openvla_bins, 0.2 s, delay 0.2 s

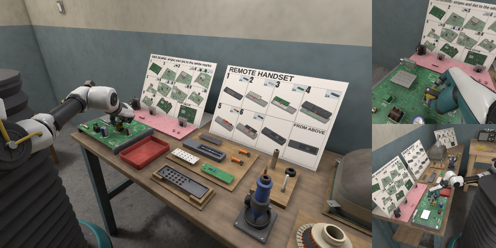R -285 -7 850, -37 65 67, 58 -39 71, 13, tips 15 28 124, 15 67 125, 7 45 63, -10 42 56, -22 42 51. Base. Camera 465, 0 -88 -48

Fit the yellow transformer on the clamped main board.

128 128 128 128 128 128 0 128 124 130 128 132 130 128 128 128 128 128 128 128 128 128 128 128 128
